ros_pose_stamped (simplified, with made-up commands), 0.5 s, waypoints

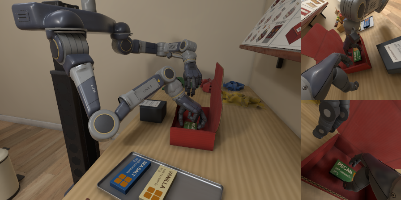R 508 -55 36, 0 0 -100, 100 3 0, 59, tips 15 10 125, 24 84 126, 6 84 125, -11 43 56, -22 42 51. L 479 100 135, 0 0 -100, -33 94 0, 59, tips 15 -10 124, 23 -84 125, 6 -84 125, -9 -41 66, -21 -39 60. Base. Camera 525 -714 378, -27 90 -34, 96 28 -1
right_pose: {position: {x: 0.5077, y: -0.0553, z: 0.0365}, orientation: {x: -0.696, y: -0.718, z: -0.001, w: 0.002}}
right_gripper: {position: 0.0589}
right_thumb: {thumb_x: 0.0152, thumb_y: 0.0098, thumb_z: 0.1246}
right_index: {index_x: 0.0238, index_y: 0.0839, index_z: 0.1256}
right_middle: {middle_x: 0.0064, middle_y: 0.0835, middle_z: 0.1255}
right_ring: {ring_x: -0.0105, ring_y: 0.0430, ring_z: 0.0555}
right_little: {little_x: -0.0222, little_y: 0.0422, little_z: 0.0507}
left_pose: {position: {x: 0.4790, y: 0.0997, z: 0.1349}, orientation: {x: -0.167, y: 0.986, z: 0.002, w: 0.002}}
left_gripper: {position: 0.0591}
left_thumb: {thumb_x: 0.0149, thumb_y: -0.0098, thumb_z: 0.1239}
left_index: {index_x: 0.0233, index_y: -0.0837, index_z: 0.1252}
left_middle: {middle_x: 0.0061, middle_y: -0.0841, middle_z: 0.1253}
left_ring: {ring_x: -0.0095, ring_y: -0.0405, ring_z: 0.0657}
left_little: {little_x: -0.0211, little_y: -0.0394, little_z: 0.0600}
base: {forward: 0.0000, left: 0.0000, turn_left: 0.000}

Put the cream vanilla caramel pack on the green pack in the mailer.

right_pose: {position: {x: 0.5051, y: -0.0942, z: 0.1153}, orientation: {x: -0.696, y: -0.718, z: -0.001, w: 0.002}}
right_gripper: {position: 0.0596}
right_thumb: {thumb_x: 0.0152, thumb_y: 0.0091, thumb_z: 0.1245}
right_index: {index_x: 0.0238, index_y: 0.0836, index_z: 0.1257}
right_middle: {middle_x: 0.0064, middle_y: 0.0833, middle_z: 0.1255}
right_ring: {ring_x: -0.0093, ring_y: 0.0392, ring_z: 0.0636}
right_little: {little_x: -0.0208, little_y: 0.0396, little_z: 0.0563}
left_pose: {position: {x: 0.4792, y: 0.1003, z: 0.1348}, orientation: {x: -0.167, y: 0.986, z: 0.002, w: 0.002}}
left_gripper: {position: 0.0593}
left_thumb: {thumb_x: 0.0153, thumb_y: -0.0104, thumb_z: 0.1240}
left_index: {index_x: 0.0233, index_y: -0.0838, index_z: 0.1252}
left_middle: {middle_x: 0.0068, middle_y: -0.0841, middle_z: 0.1250}
left_little: {little_x: -0.0209, little_y: -0.0394, little_z: 0.0601}
